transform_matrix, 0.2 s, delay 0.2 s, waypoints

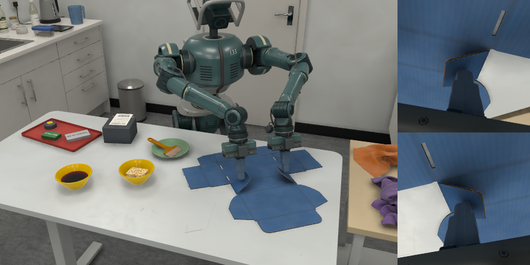R 652 -90 48, 31 0 -95, 0 100 0, 0. L 652 77 49, 31 -2 -95, 1 100 -1, 0. Base. Camera 1720 -516 811, -86 22 -46, 26 97 -2
right matrix: -0.951 0.003 0.309 0.652 0.003 1.000 -0.001 -0.090 -0.309 0.000 -0.951 0.048; gripper: 0.000
left matrix: -0.951 0.009 0.310 0.652 0.005 1.000 -0.016 0.077 -0.310 -0.014 -0.951 0.049; gripper: 0.000
base: 0.000 0.000 0.000

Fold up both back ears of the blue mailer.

right matrix: -0.951 -0.006 0.310 0.652 -0.006 1.000 0.002 -0.079 -0.310 0.000 -0.951 0.023
left matrix: -0.951 0.001 0.311 0.652 -0.003 1.000 -0.013 0.066 -0.310 -0.013 -0.950 0.023
base: 0.000 0.000 0.001
